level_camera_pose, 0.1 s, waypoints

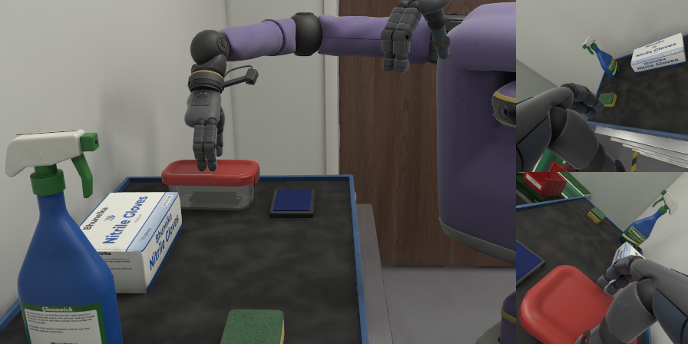R -97 339 1048, 0 100 -2, -17 -2 -98, 66, tips 16 -1 106, 26 81 106, 7 81 106. L 211 142 833, 0 100 0, 78 0 63, 83, tips 17 11 104, 26 -92 107, 7 -92 107. Camera 1391, -2 34 94, 100 5 0
R476585512500600498483498402066t500500500i500500500m500500500 L553536458500600500578500563083t500500500i500500500m500500500

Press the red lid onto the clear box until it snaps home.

R476585512500600498483498402061t500504501i500496500m500498500
